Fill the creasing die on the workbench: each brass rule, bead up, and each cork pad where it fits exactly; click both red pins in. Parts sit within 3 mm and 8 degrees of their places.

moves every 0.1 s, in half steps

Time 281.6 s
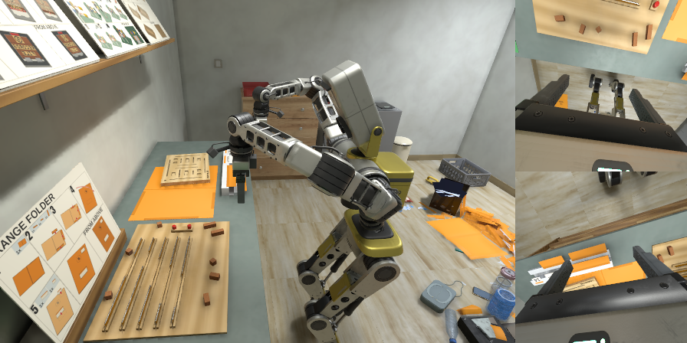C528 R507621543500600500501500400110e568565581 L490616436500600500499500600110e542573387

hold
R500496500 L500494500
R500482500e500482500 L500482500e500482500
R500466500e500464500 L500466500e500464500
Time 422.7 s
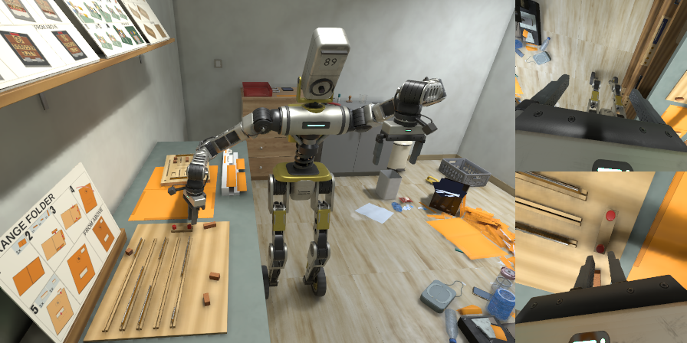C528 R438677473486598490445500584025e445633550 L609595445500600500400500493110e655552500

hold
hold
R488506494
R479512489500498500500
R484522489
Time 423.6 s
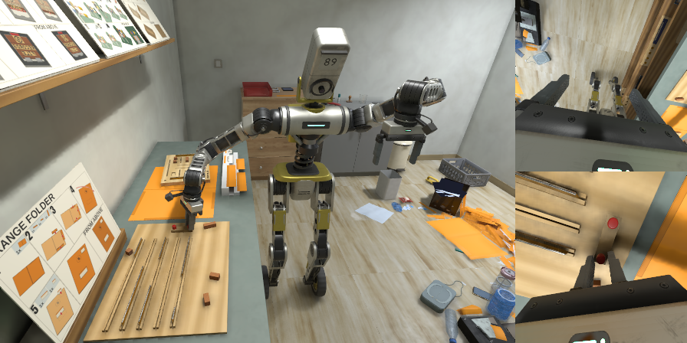C528 R435682471486598490444500583025e445633549 L609595445500600500400500493110e655552500

R500500500500500500475
hold
hold
hold
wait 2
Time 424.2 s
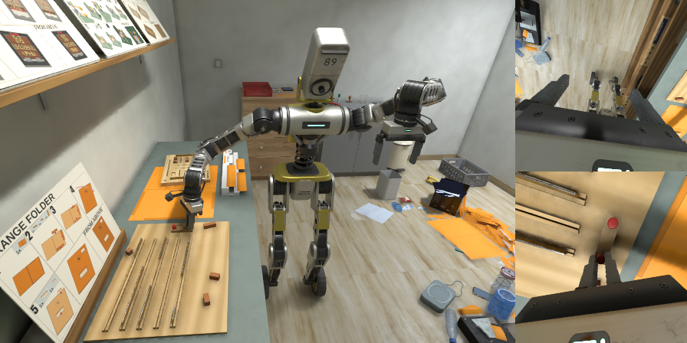C528 R435682471486598490444500583014e445633549 L609595445500600500400500493110e655552500

R500474500
R499450508500502500500
R497436542502508499500
R494436580502514499500e507494562
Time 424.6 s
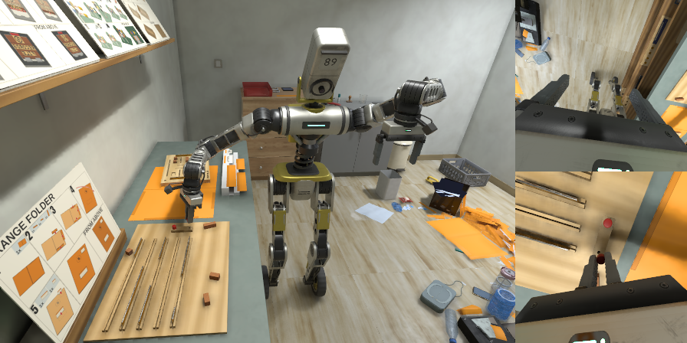C528 R435673475486598491446500584014e444632551 L609595445500600500400500493110e655552500

R492456612500518500500e517492595
R490480629501520502500e531490612
R491494636503522500500e552500617
R489498637503522500500
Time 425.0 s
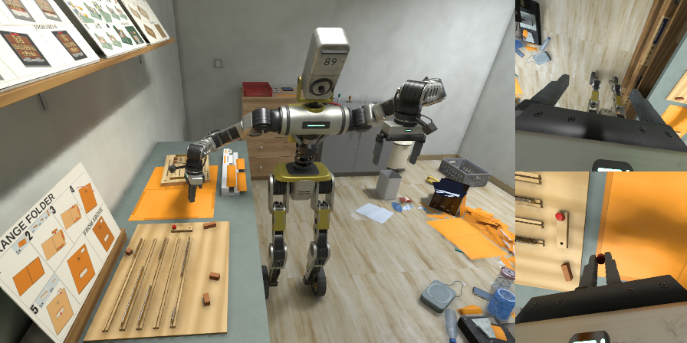C528 R433667500484598492459500591014e452631574 L609595445500600500400500493110e655551500

R489502637503522500500e585516601
R489502637502520499500e593514592
R490502639502520499500e598502586
R490502639501520502500
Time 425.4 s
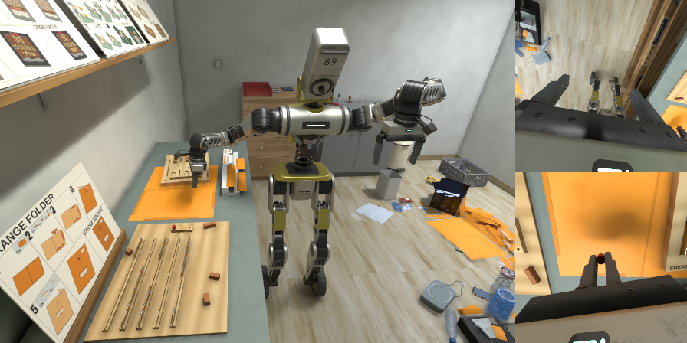C528 R431667529484599495473500596014e471633594 L609595445500600500400500493110e655551500

R491500636501522502500e599494560
R491500636500522500500e598508539
R491502636502520499500e589502530
R491502636502520499500e575496523
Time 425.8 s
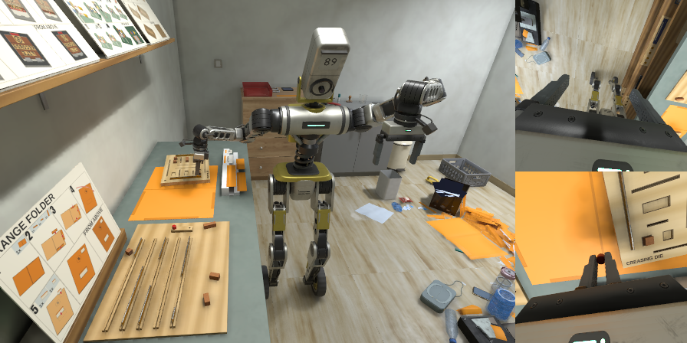C528 R429667558483599498488500599014e492633604 L609595445500600500400500493110e655551500

R489500634501520502500e563492517
R489500634501522502500e551506504
R491500636503522500500e537504502
R492502634502520499500e526490508
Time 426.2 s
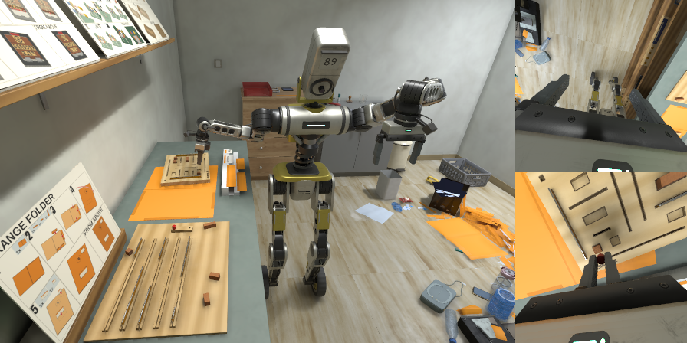C528 R427667584483598500502500600014e503633606 L609595445500600500400500493110e655551500

R491498636500520500500e511494504
R489498634501520502500e498498501
R488502633501520502500e490486507
R489500634503520500500e478484507
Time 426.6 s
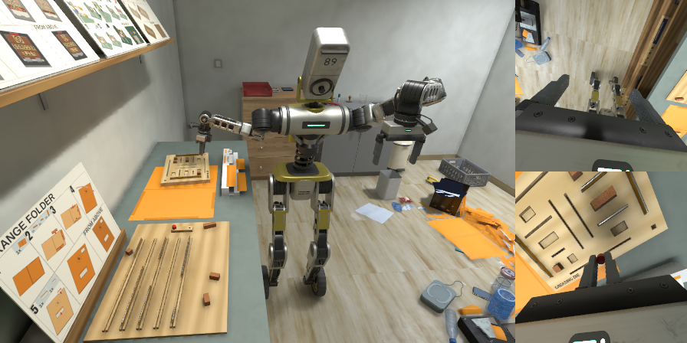C528 R425667616483599503518500598014e504631607 L609595445500600500400500493110e655551500

R490504631502520499500e467488503
R490514619500520500500e462484504
R491526587503516500500e471486505
R494532555503510500500e482496499
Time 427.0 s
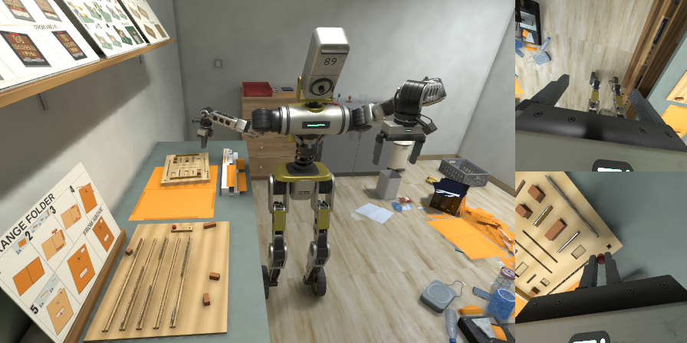C528 R424670641484599505532501595014e497627608 L609595445500600500400500493110e655552500

R495526524
R496514505501502502500
R497506500
hold
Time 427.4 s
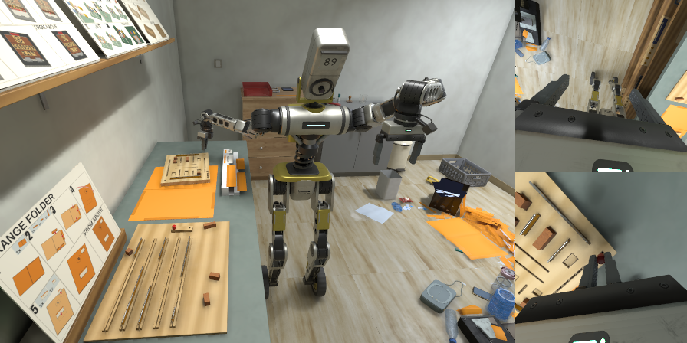C528 R423673644484598506534500594014e496628608 L609595445500600500400500493110e655552500

R499502498
hold
hold
hold
R503512500
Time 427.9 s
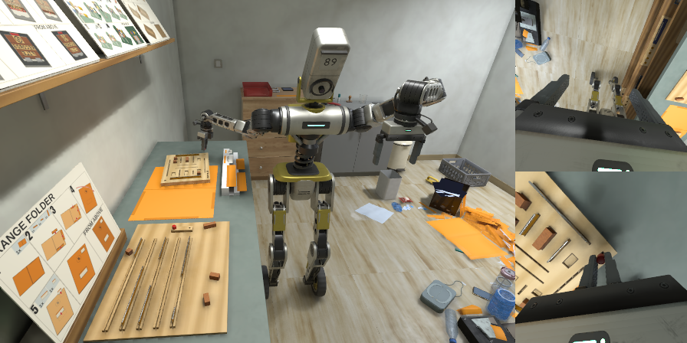C528 R423674644483598506534500594014e496628608 L609595445500600500400500493110e655552500

R504526499
R504528499499502498500
R503520500
R500516500500500500500
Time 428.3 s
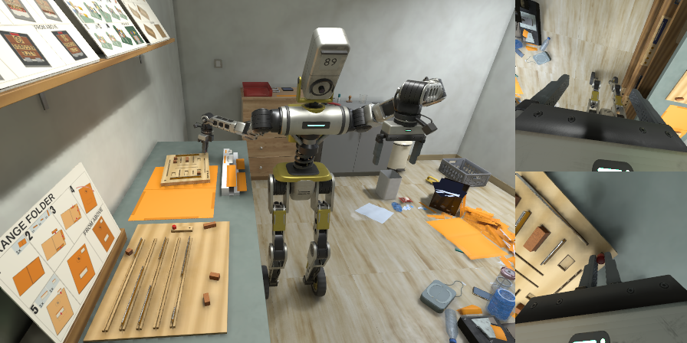C528 R424679644484599506534500594014e496630607 L609595445500600500400500493110e655552500

R500516500
R500512500
hold
hold
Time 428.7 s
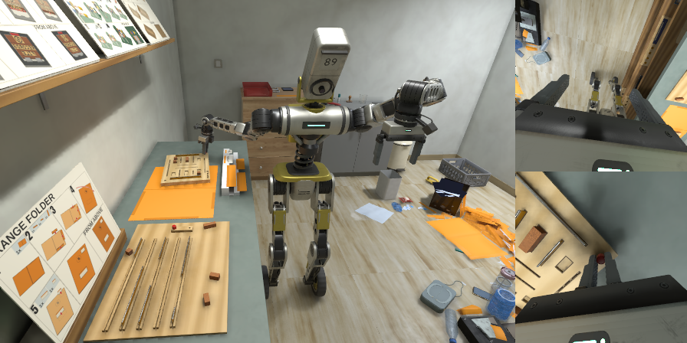C528 R424680644484599506534500594014e496630607 L609595445500600500400500493110e655552500

hold
R499510498
R499514498
R499518498
R499524498
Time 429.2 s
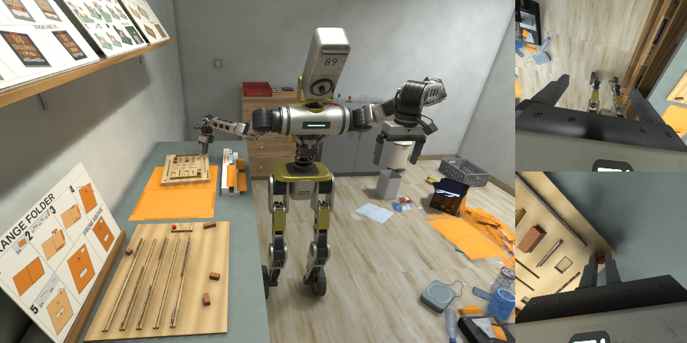C528 R424681644484598506534500594014e496630606 L609595445500600500400500493110e655552500

R499528498
R499526498
hold
R499524498
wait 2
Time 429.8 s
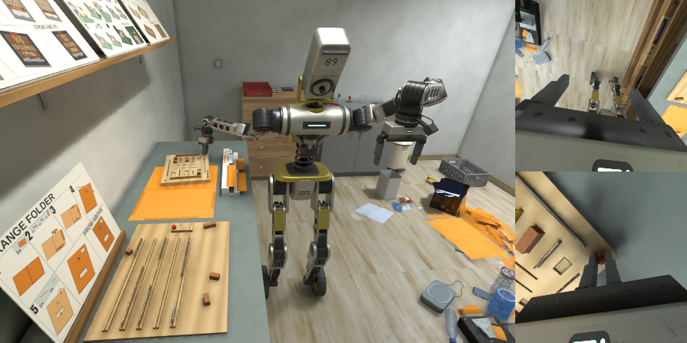C528 R424682644483598506534500594014e496631606 L609595445500600500400500493110e655552500

R499512498
R500504497
R500498497
R500496500
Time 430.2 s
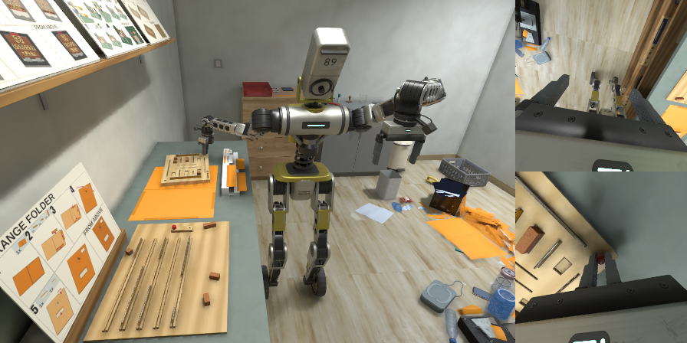C528 R424682644484598506534500594014e496631606 L609595445500600500400500493110e655552500

hold
hold
R499496498500500500510
R499496498500500500509
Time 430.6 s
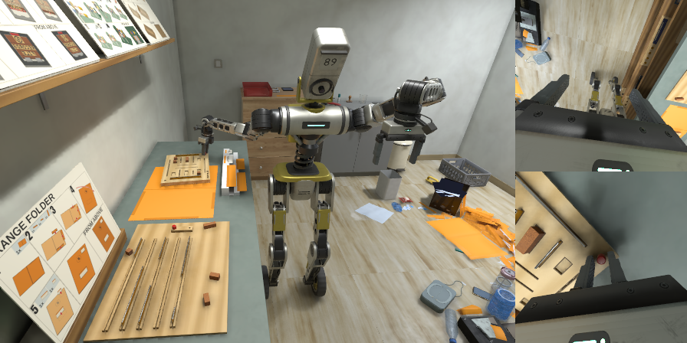C528 R424682644484599506534500594024e496630606 L609595445500600500400500493110e655552500

hold
hold
R502488499e500502497
R502464496e504496502
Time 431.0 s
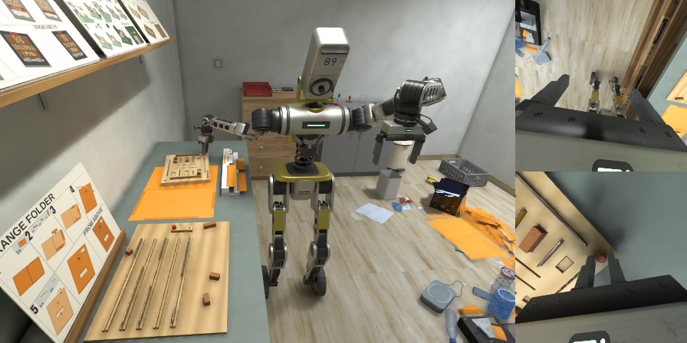C528 R424679644484599506534500594023e496630606 L609595445500600500400500494110e655551500

R502450470501492502500
R505450428501482504500
R510466391501476504500e544524492
R511484373501474504500e539534482
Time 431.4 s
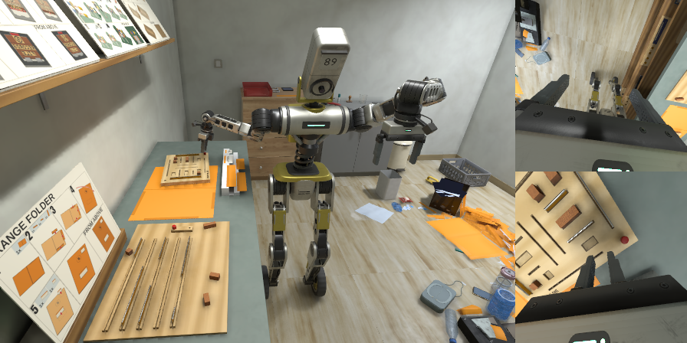C528 R425671630481598505524500597023e503632606 L609595445500600500400500493110e655551500

R511496366499472506500e534536479
R511502363498472504500e527534477
R514502363498472504509e519532475
R514502363499470506500e512530476
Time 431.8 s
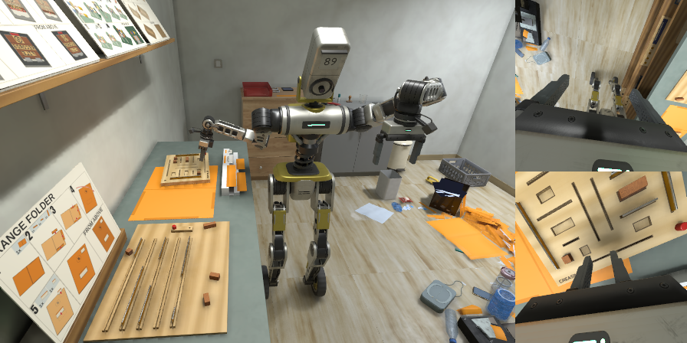C528 R428670598476597501501500600032e509639602 L609595445500600500400500493110e655551500

R515502362499470506508e505530476
R515502362498472504500e495528476
R515500362496472505500e488528474
R517500364496472505500e481528472
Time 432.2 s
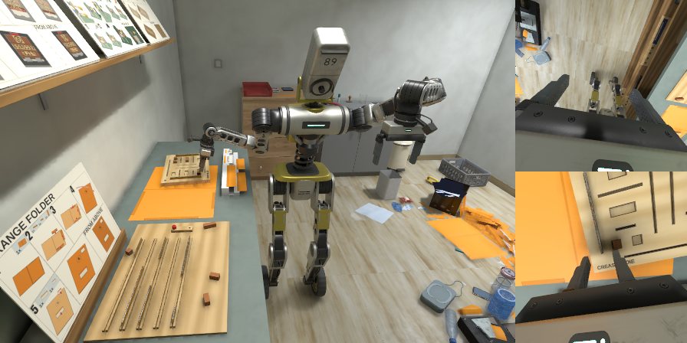C528 R431670569472596495480500598041e509645597 L609595445500600500400500493110e655551500

R518500363496472505500e473522478
R519500364496470505500e461506492
R522500365496470505500e452508486
R523500366496472505500e436502486
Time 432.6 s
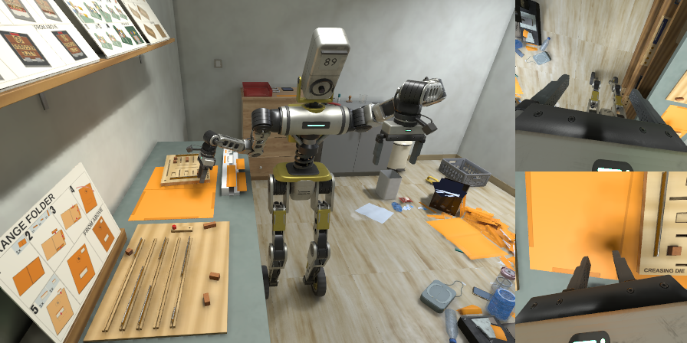C528 R435670540470595487460500591041e501648593 L609595445500600500400500493110e655552500

R525500365496472505500e423498481
R526500367498472504500e408492475
R526498367495472504500e395486465
R528500365495472504500e394486450
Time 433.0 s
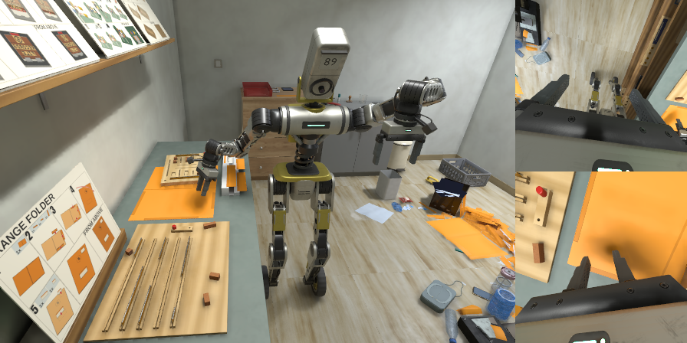C528 R441670511470593479442500581041e481647587 L609595445500600500400500493110e655551500

R529500367495472504500e392480434
R532500367495472504500e403484416
R535500368495472504500
R533500366494472502500
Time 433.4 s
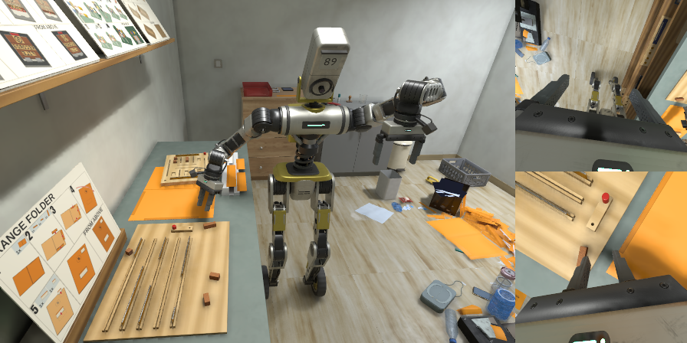C528 R448670483472592471426499568041e461644570 L609595445500600500400500493110e655551500

R533498366494472502500
R536498366494472502500
R537498368494472502500
R537500368494472502500e492494388
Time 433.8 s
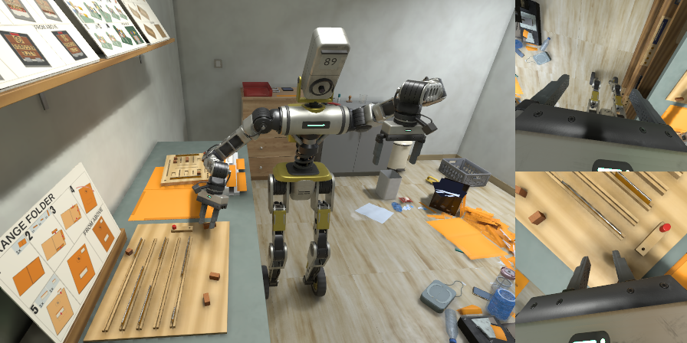C528 R456670455477590463414500551041e452642545 L609595445500600500400500493110e655551500

R539498367494470502500e508500388
R541498366493470500500e522504390
R540502368493472500500e534504396
R541506373493474500500e544502403
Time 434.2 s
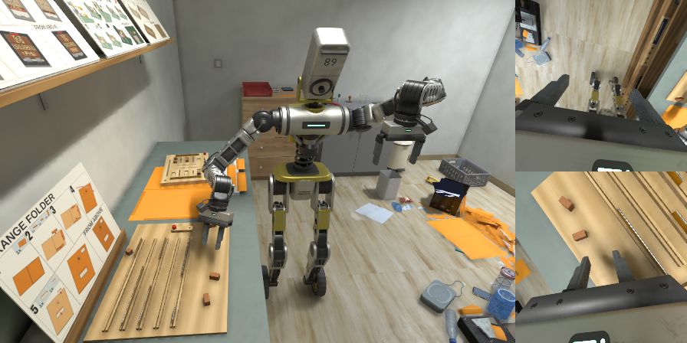C528 R464670427484588456406500533041e455642522 L609595445500600500400500494110e655552500

R535514395493476500500
R525524428494482499500
R514528459497488500500
R507520482497494500500
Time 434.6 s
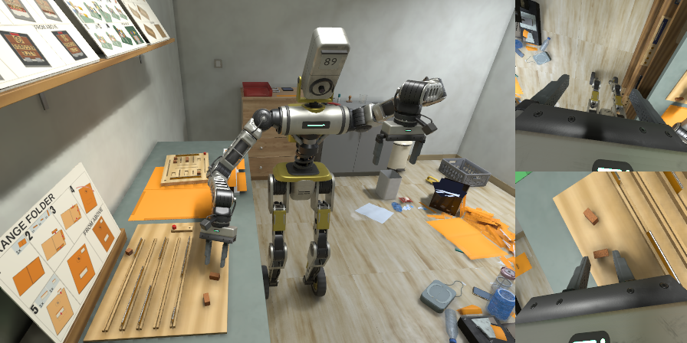C528 R468674414489587452402500522041e462642510 L609595445500600500400500493110e655551500

R504510495
R500504500
hold
hold
hold
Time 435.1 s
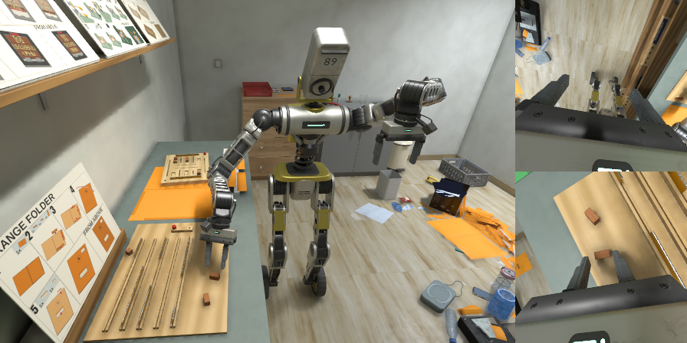C528 R468675413489587451402500522041e462643510 L609595445500600500400500493110e655551500

R497514490
R495526481
R495534484
R498534494
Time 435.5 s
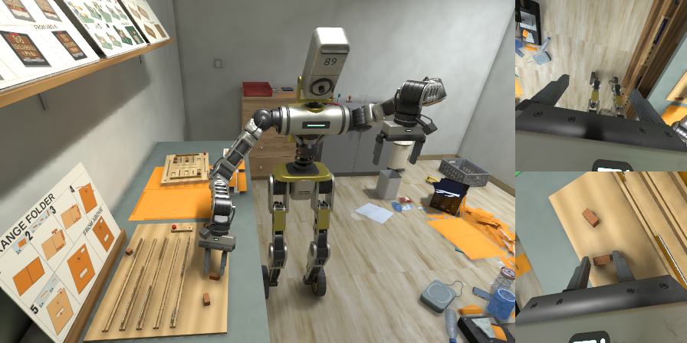C528 R467681411489587451402500522041e464643508 L609595445500600500400500493110e655551500

R500524500
R500510500
hold
hold
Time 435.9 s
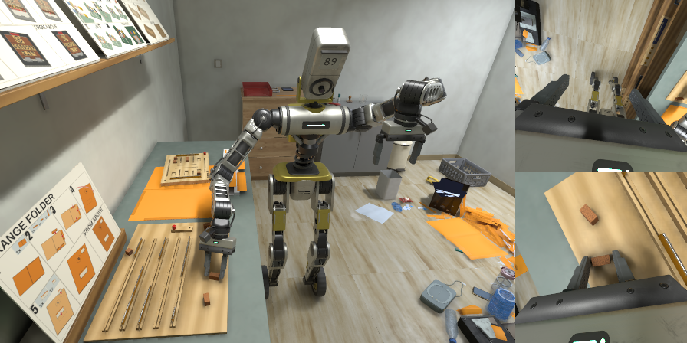C528 R467683411489587451402500522041e465644509 L609595445500600500400500493110e655551500

R500500500500500500460
hold
hold
hold
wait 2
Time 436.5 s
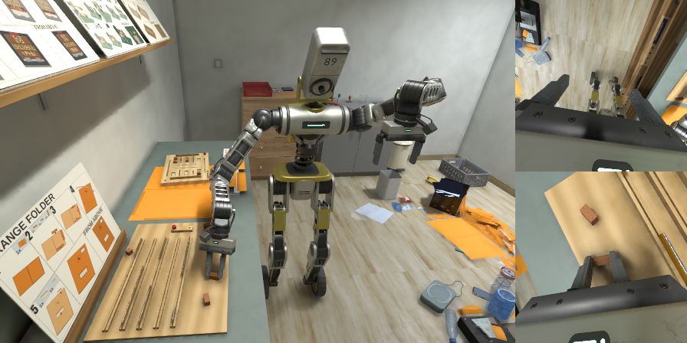C528 R467683411489587451402500522031e465644509 L609595445500600500400500493110e655551500

R500474503
R496448511500502500500
R480432540500508500500
R464436575500514500500e456492554
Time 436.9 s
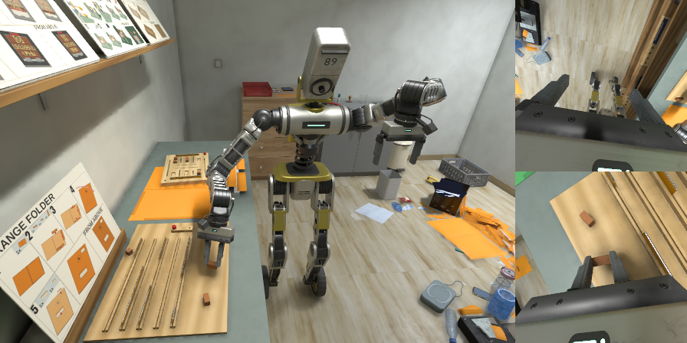C528 R465672416487586451403500526031e461642511 L609595445500600500400500493110e655551500

R449456605500518500500e449494585
R443480619502520499500
R442496625502520499500
R443500627503520500500e470488622
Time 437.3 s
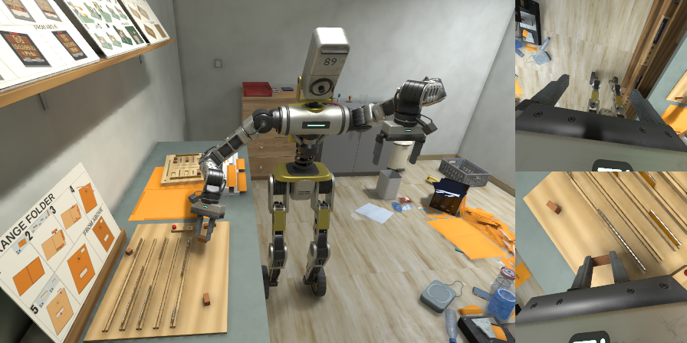C528 R453668442481586453408501539031e450639532 L609595445500600500400500494110e655551500

R445502628501520502500e494500623
R444502631501522502500e513508626
R445502633503522500500
R447502631502522499500
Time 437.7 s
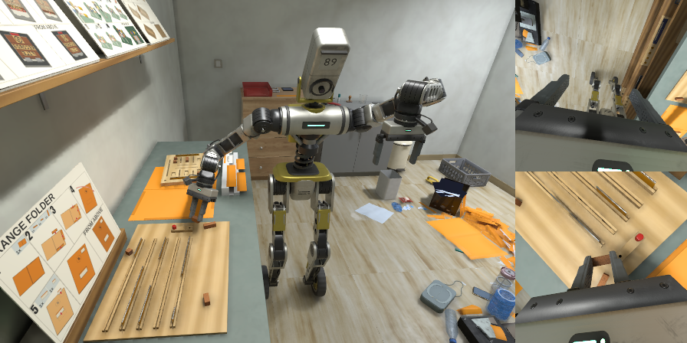C528 R442668469474587457415501552031e452640559 L609595445500600500400500493110e655552500

R448502633500522500500
R449502635501522502500
R453502636501522502500
R458502636501522502500
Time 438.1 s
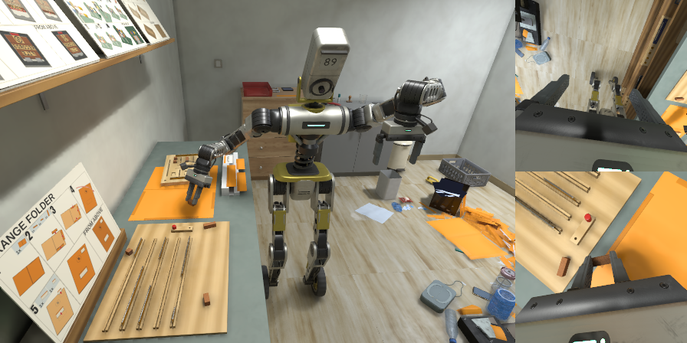C528 R432668497468586461424501565031e466641583 L609595445500600500400500493110e655552500

R459500637501522502500e597498577
R462500638502522499500e603506559
R468502636502520499500e604512541
R471502636501520502500e599514525
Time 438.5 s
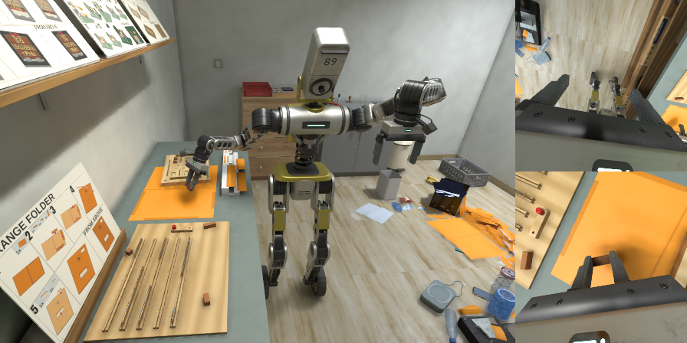C528 R425668526463587467434501575031e487641596 L609595445500600500400500493110e655551500

R475502638501522502500e589508517
R476502639500522500500e576506510
R480502639500522500500e564502504
R485502638502522499500e553490510
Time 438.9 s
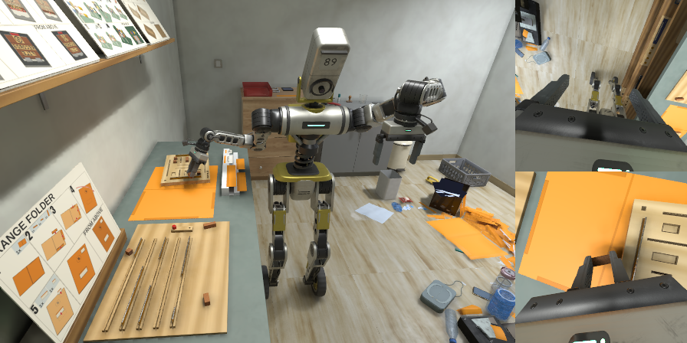C528 R420668556458587473447501585031e505642599 L609595445500600500400500493110e655552500

R485500638503522500500e541496504
R486500639501522502500e531500501
R490502639500522500500e521500501
R493500639500522500500e509500498
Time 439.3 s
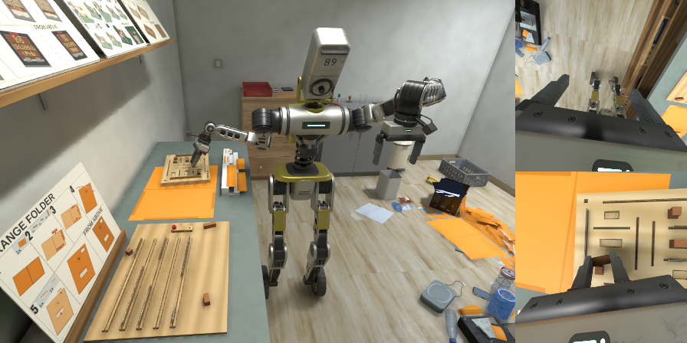C528 R418668586454587480461501592031e512641600 L609595445500600500400500493110e655552500

R496500639500522500500e502494503
R496502636502520499500e498482514
R495506635503520500500e492476519
R498512625501520502500e489480516
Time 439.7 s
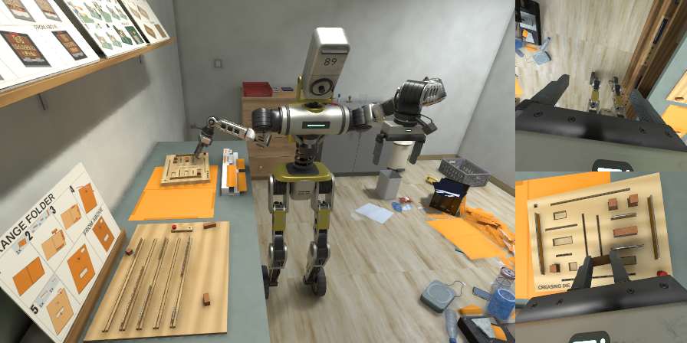C528 R417669615452587487476501597031e511638602 L609595445500600500400500493110e655551500

R499524594500516500500e490490507
R498532557502512499500
R498526524
R499516506
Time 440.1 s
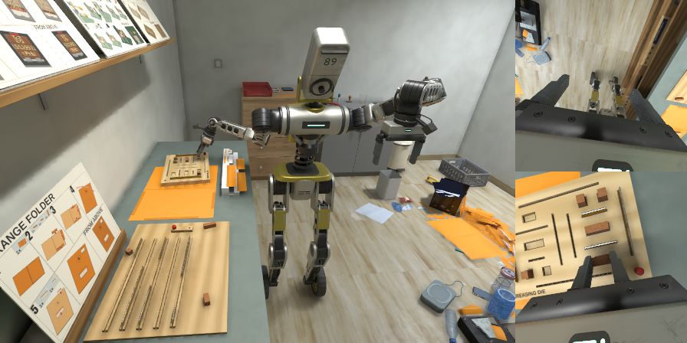C528 R417674626451587491483500598031e510637603 L609595445500600500400500493110e655551500

R500508500
hold
hold
hold
R500510500503500490500
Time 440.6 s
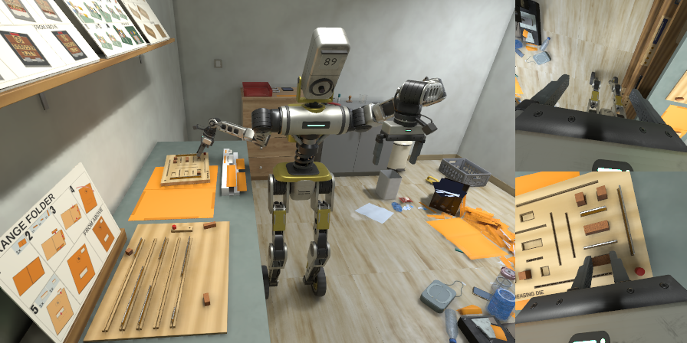C528 R417675626451587491483500598031e510638603 L609595445500600500400500493110e655551500

R500520497504500482500
R499522498503502480500
R499518498502502486500
R500512500502500493500
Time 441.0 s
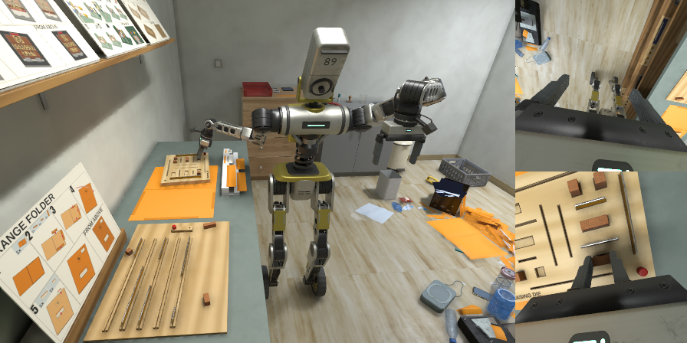C528 R417679626462592493483500599031e505636604 L609595445500600500400500493110e655551500

R500508500
R500504503
hold
R498506504
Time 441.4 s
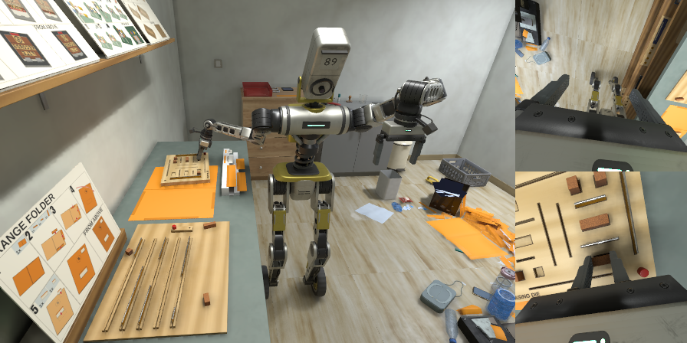C528 R417680626463593493483500599031e505636604 L609595445500600500400500493110e655551500

R496506505
R495506504501500502500
R496504498499500506500
R499506498497500515500
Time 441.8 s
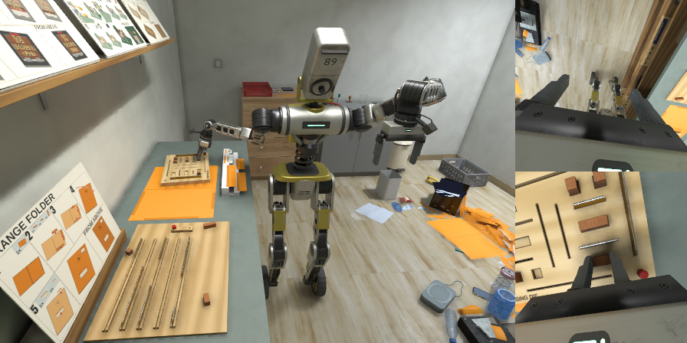C528 R416680626462592493483500599031e505636604 L609595445500600500400500493110e655551500

R502506499497500522500
R502504499498500517500
hold
hold
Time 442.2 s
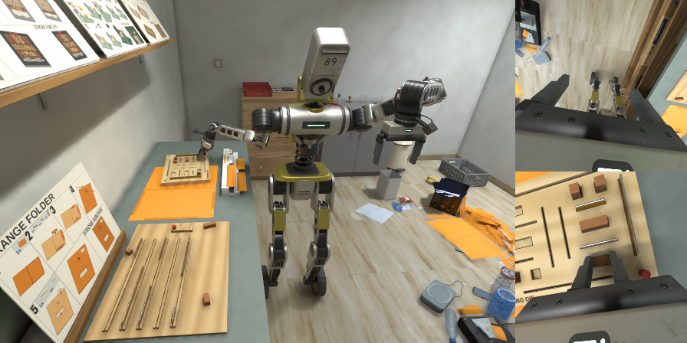C528 R417681626451587492483500599031e509639602 L609595445500600500400500493110e655551500

R500504500499500498510
R500504500500500500508
hold
hold
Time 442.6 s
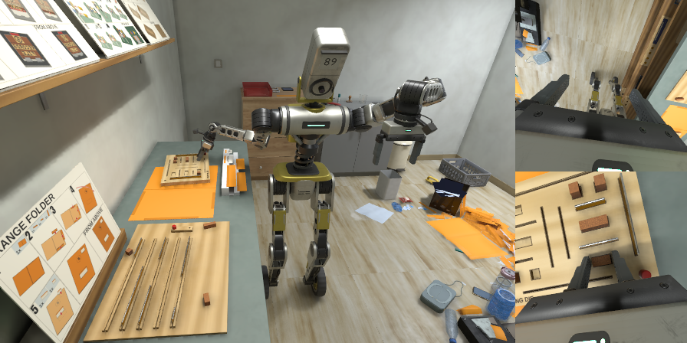C528 R417681626451587492483500599039e509639602 L609595445500600500400500493110e655551500

R502496499e498504497
R502476496e498498501
R502454486500496500500e503488510
R511444449500480497500e513488510
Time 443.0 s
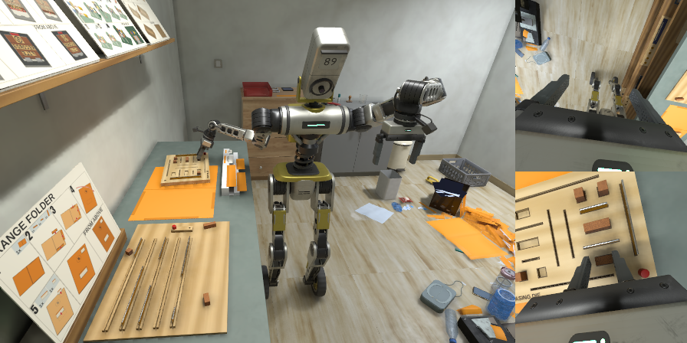C528 R417676625452587491482500598039e510638602 L609595445500600500400500493110e655551500

R523452405500464497500e514510492
R529470377502456496500
R532490367502456496500e527494502
R533498362501454494500e527478515
